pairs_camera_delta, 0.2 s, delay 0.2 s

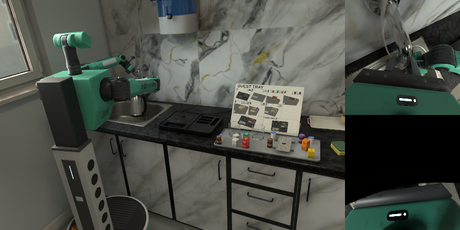R -264 -109 2252, -21 83 51, 71 -23 67, 29. L -300 -333 2254, 65 65 39, 35 19 -92, 33. Base. Camera 804, -10 -91 -39

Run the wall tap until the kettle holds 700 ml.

R: position x=+0 y=-3 z=-1 rotation rx=+0.7 ry=-0.4 rz=+0.8 grip=-29 | L: position x=-3 y=-3 z=+2 rotation rx=+0.4 ry=-0.2 rz=-0.1 grip=-33 | base forward=+0 left=+0 turn_left=+0.0
